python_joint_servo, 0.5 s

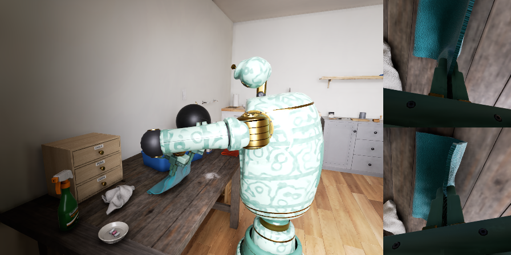R joints 67 34 -70 120 83 -111 172, 478 -98 115, 36 12 -92, -80 -47 -37, 3. L joints 93 30 -98 116 87 -91 27, 479 76 115, 33 -8 -94, -94 -1 -33, 3. Torso joints 278. Base. Camera -23 922 539, 42 -89 -19, -91 -42 0
right.servo_j([1.173, 0.599, -1.228, 2.089, 1.447, -1.930, 3.008])
right.gripper.move(0.003)
left.servo_j([1.619, 0.531, -1.717, 2.018, 1.512, -1.595, 0.469])
left.gripper.move(0.003)
torso.move(0.278)
base.move(0.000, 0.000, 0.000)

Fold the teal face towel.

right.servo_j([0.929, 0.612, -1.223, 2.237, 1.252, -1.995, 3.017])
right.gripper.move(0.004)
left.servo_j([1.509, 0.536, -1.813, 2.169, 1.328, -1.632, 0.673])
left.gripper.move(0.004)
